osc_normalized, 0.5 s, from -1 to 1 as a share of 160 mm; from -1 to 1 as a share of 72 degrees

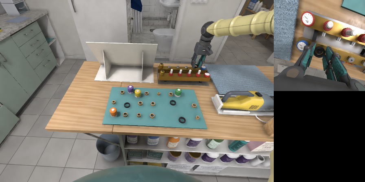R 887 -448 94, 0 0 -100, 8 100 0, 33. Base. Camera 131 -5 622, 70 -3 -72, -4 -100 0

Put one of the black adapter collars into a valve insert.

[0.000, 0.000, -0.065, 0.000, 0.000, 0.000, 0.59, 0.000, 0.000, 0.000]
